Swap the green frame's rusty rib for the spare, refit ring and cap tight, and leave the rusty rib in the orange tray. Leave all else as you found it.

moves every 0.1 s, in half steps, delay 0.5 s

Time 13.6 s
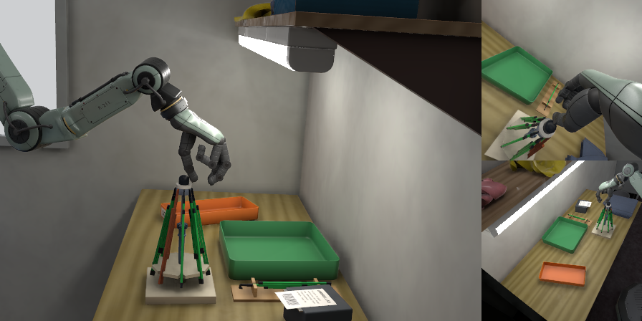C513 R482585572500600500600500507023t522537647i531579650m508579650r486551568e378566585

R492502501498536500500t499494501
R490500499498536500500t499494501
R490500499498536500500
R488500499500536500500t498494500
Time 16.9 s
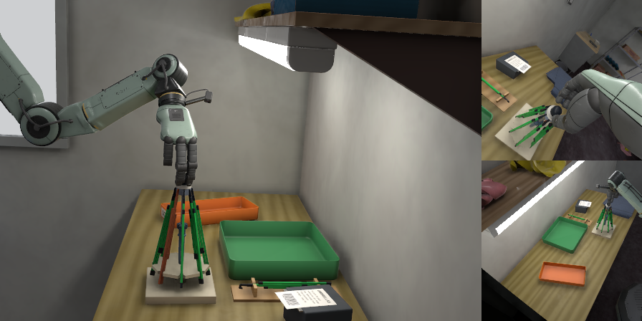C513 R470585570500600500525500403028t520532648i531579650m508579650r486551568e381565600

R500500486500504500500t504506499
R503500488500504500500t505505499
R504498487500504500500
R507498489500504500500t505502500
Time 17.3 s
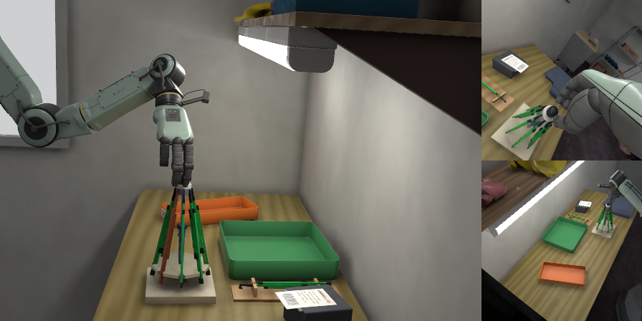C513 R469586568500600500524500403027t517533648i531579650m508579650r486551568e380566599

R507500491
R509500491t504500500
R511500491t504499500
R511500493t504498501
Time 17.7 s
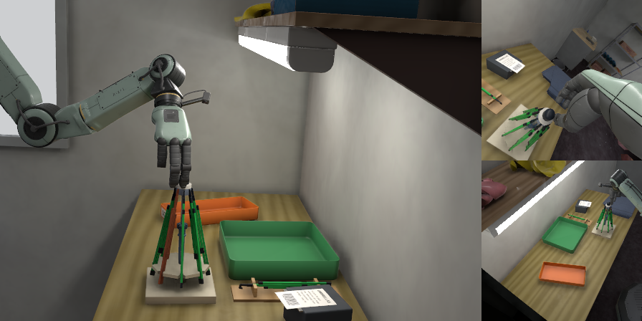C513 R468586565500600500520500402023t518537648i531579650m508579650r486551568e381565598

R512500497t503497501
R512500499t502496501
R514500500498500498500t502495501
R514500500t502495501
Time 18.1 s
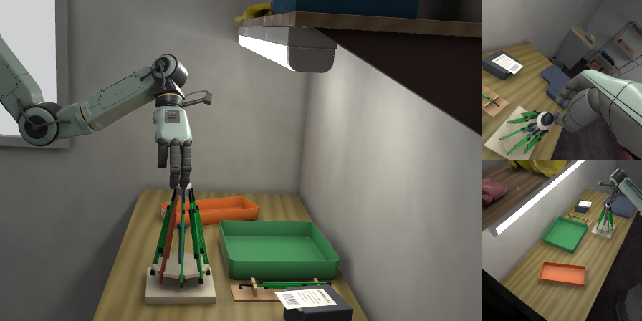C513 R469585563500600500518501402022t520538648i531579650m508579650r486551568e382564597

R512500503500500500500t502494501
R513500504
R513502506t501493501
R511502509
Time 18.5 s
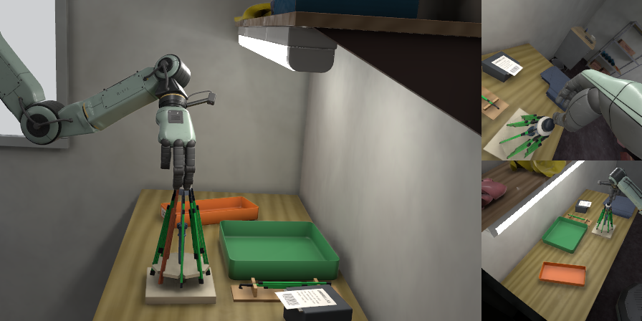C513 R471585561499600501518501402022t521537648i531579650m508579650r486551568e383563597

R509500511
R508500513t500493501
R508502513t499493501
R506502513
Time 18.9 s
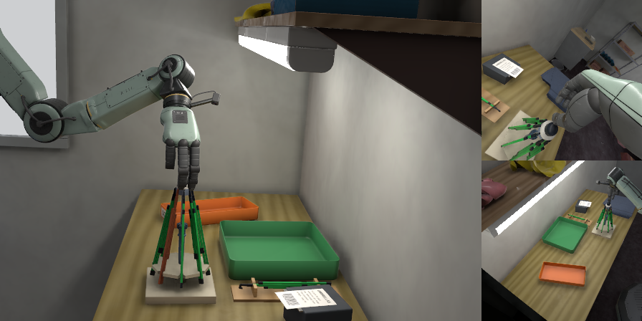C513 R474585561500600500518500402024t522536648i531579650m508579650r486551568e385562597

R504500514
R502500514t497492502
R500502514t497493501
R498502514t496495501
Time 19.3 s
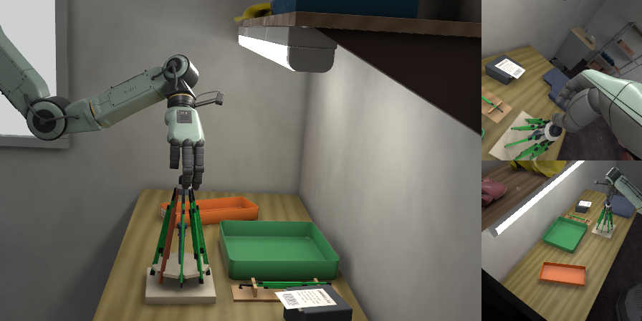C513 R476585562500600500518500402025t522535648i531579650m508579650r486551568e387560597

R496502515
R496500513t496497500
R493500511
R491502511t496499500
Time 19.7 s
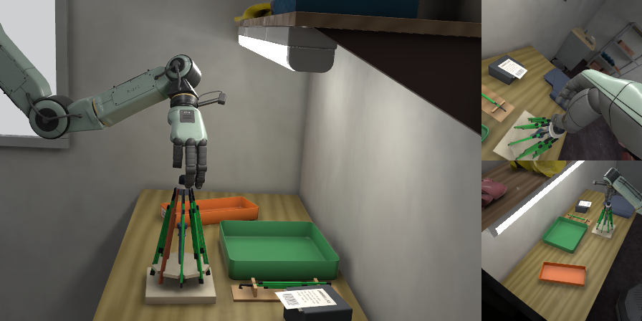C513 R477585565500600500518500402028t523532649i531579650m508579650r486551568e388560598

R489502509
R489500507t496500500
R489500505
R488500503t497501499
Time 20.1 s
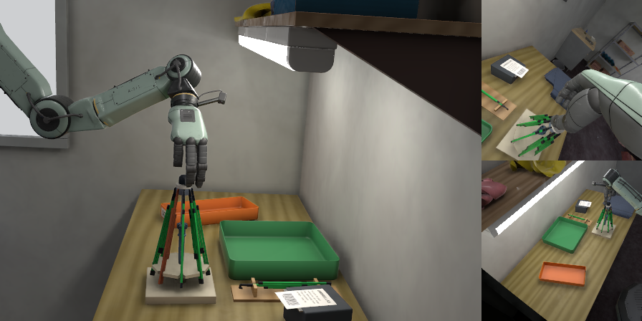C513 R477585567500600500518500402030t521530649i531579650m508579650r486551568e387560599

R488500503t497502499
R488502501t497503499
R488500499t497503499
R490500497t497503499
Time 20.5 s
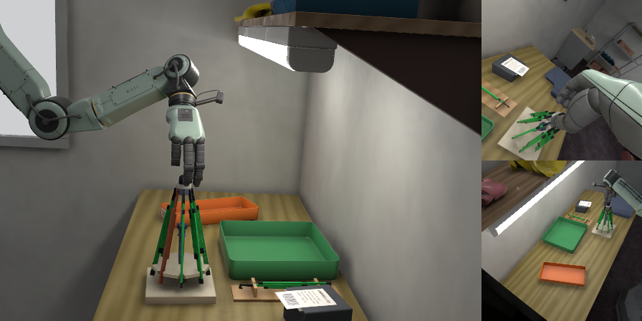C513 R475585570500600500518500402030t521530649i531579650m508579650r486551568e386561600

R494500497t498504499
hold
Rt498505499
hold
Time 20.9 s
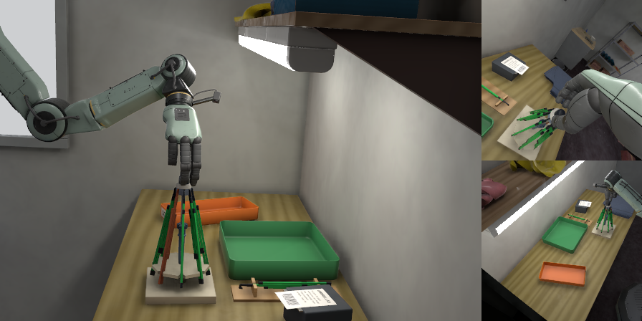C513 R473585571500600500518500402030t520530649i531579650m508579650r486551568e385562601

Rt499506499
Rt499506499
Rt499507499
R495500495t500507499
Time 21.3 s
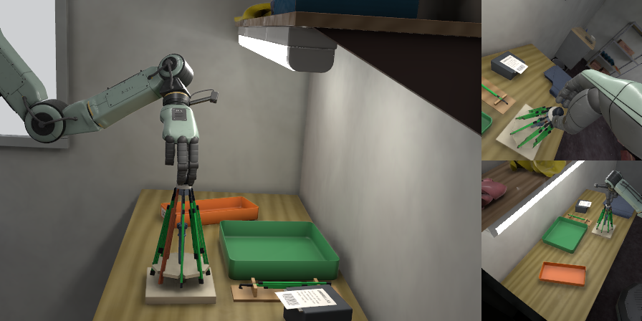C513 R472585571500600500518500402029t519531648i531579650m508579650r486551568e384563601

R491498493
R486498488
R483500480t499507499
R486500471t500508499
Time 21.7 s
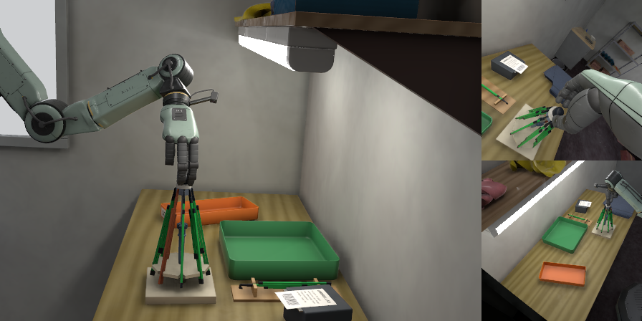C513 R472585571500600500518500402029t519531648i531579650m508579650r486551568e384563601

R494500466
R508500467t502508499
R519500473t503507499
R526500483t504504499
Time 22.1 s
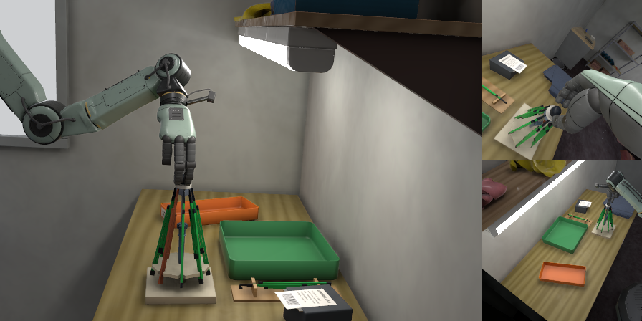C513 R470585570500600500518500402029t519531649i531579650m508579650r486551568e382564600

R527500493
R527498505t502498500
R524498513t500495501r500499503
R517500520t499494501r500499506
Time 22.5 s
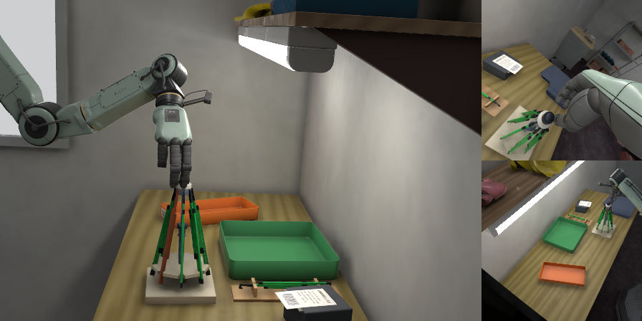C513 R469585563500600500518500402023t517537648i531579650m508579650r486551568e381565598

R507500525t499493501r500498506
R495500529t498493501
R487500528t497492502
R478500521t496492501
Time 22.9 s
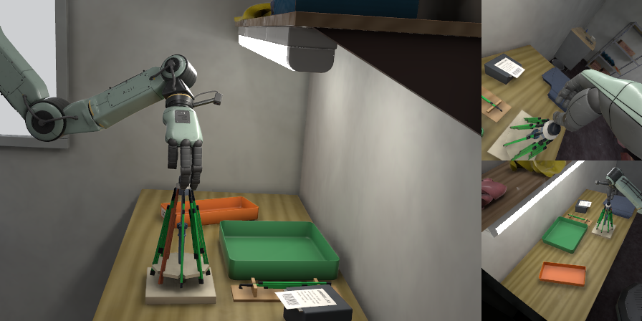C513 R475585563500600500518500402021t521539647i531579650m508579650r486551568e386561597

R475500513t495492501
R478502505
R484502500t495498500
R492500499
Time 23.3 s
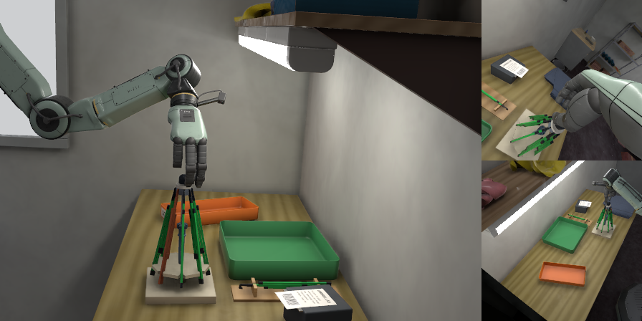C513 R477585568500600500518500402023t523537648i531579650m508579650r486549574e387560599

Rt500503500
Rt502504500
Rt502504500
R500500500t502504499
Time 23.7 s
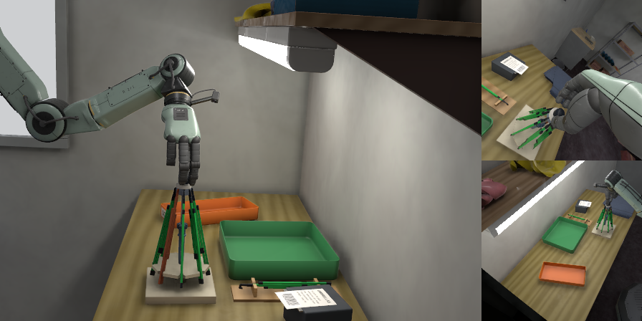C513 R472585570500600500518500402032t519528649i531579650m508579650r486549574e384562601

R499500506t502504499
R498500514500498500500i500498500m500499500r500499505
R499498512500496500500t501501500i500495500m500495500
R499498504500492500500i500495500r500500504
R498500498500462500500i500494500m500495500
